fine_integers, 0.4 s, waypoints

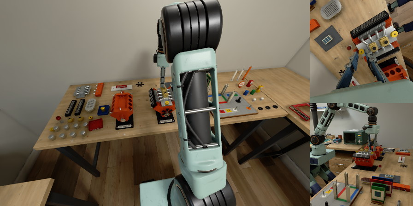R 570 -10 980, -1 0 -100, -97 24 1, 27. Base. Camera 0 123 1392, 70 -11 -71, -15 -99 0
56957,-953,98036,19303,-24688,-94,2666,0,0,0

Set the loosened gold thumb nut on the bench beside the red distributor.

56942,-963,97184,7968,-30287,-63,2670,0,11,1
